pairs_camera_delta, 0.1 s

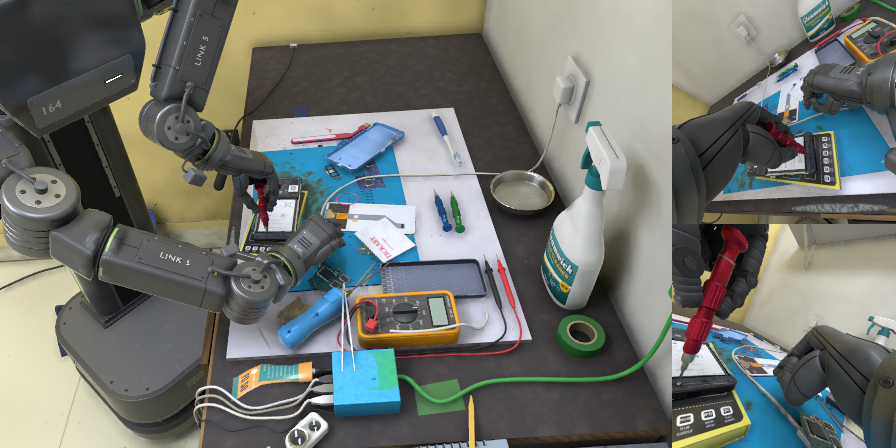R -18 16 951, 29 2 96, 61 -77 -17, 0, tips 18 36 68, 15 37 103, 5 36 63, -8 34 55, -18 32 50. L -121 -30 933, 9 75 65, -92 32 -24, 4, tips 15 -31 104, 20 -51 106, 5 -45 103, -9 -36 47, -19 -35 43. Camera 707, -5 -72 -69

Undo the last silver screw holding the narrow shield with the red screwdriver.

R: position x=+0 y=+0 z=+0 thumb thumb_x=+0 thumb_y=+1 thumb_z=+0 index index_x=+0 index_y=+2 index_z=+0 middle middle_x=+0 middle_y=+0 middle_z=+0 ring ring_x=+0 ring_y=+0 ring_z=+0 | L: position x=+1 y=-3 z=-2 rotation rx=+0.8 ry=+12.3 rz=+11.9 grip=-4 thumb thumb_x=+4 thumb_y=-11 thumb_z=-4 index index_x=-2 index_y=+12 index_z=-4 middle middle_x=+0 middle_y=-1 middle_z=+0 ring ring_x=+0 ring_y=+0 ring_z=+0 little little_x=+0 little_y=+0 little_z=+0
